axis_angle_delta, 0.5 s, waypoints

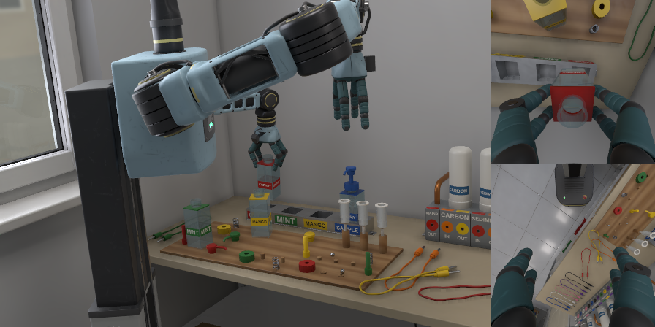R 411 -17 1257, 0 0 -100, 0 100 0, 112, tips 19 -66 131, 19 66 131, -19 66 131, -19 -66 131. L 235 687 1000, -3 13 -99, -87 48 9, 50, tips 19 32 130, 19 -34 131, -19 -34 131, -19 33 131. Base. Camera 234 -1265 1482, -4 97 -24, 100 2 -8

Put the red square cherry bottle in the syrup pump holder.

right position: 0.0 0.0 -0.1; rotation: 0.55 -0.81 -0.22 0.1
left position: -2.2 2.0 -2.6; rotation: 0.21 0.09 -0.97 5.9; gripper: 3.6; thumb: 0.0 -1.5 -0.3; index: 0.0 2.5 -0.6; middle: 0.0 2.5 -0.6; ring: 0.0 -2.3 -0.6
base: 0.0 0.0 -0.1
